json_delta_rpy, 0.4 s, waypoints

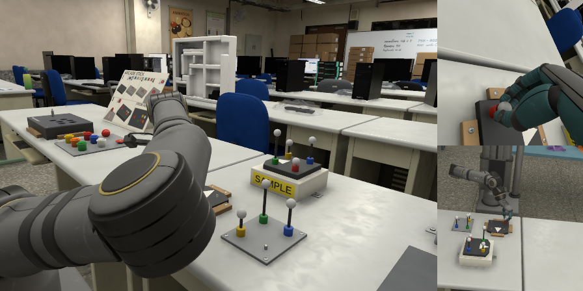R 408 105 47, -1 -1 -100, 70 71 -1, 12, tips 13 27 105, 18 51 105, 4 52 105. Base. Camera 34 -434 326, 67 69 -28, 72 -69 2

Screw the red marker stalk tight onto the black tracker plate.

{"arm": {"position": {"x": 2.6, "y": 1.9, "z": -1.0}, "rotation": {"roll": 0.4, "pitch": -0.2, "yaw": -59.2}, "grip": 0.00, "thumb": {"thumb_x": 2.1, "thumb_y": 13.0, "thumb_z": -4.0}, "index": {"index_x": -1.0, "index_y": -8.5, "index_z": -3.0}, "middle": {"middle_x": -0.3, "middle_y": -4.2, "middle_z": -1.9}}, "base": {"forward": 0.0, "left": 0.1, "turn_left": 0.0}}
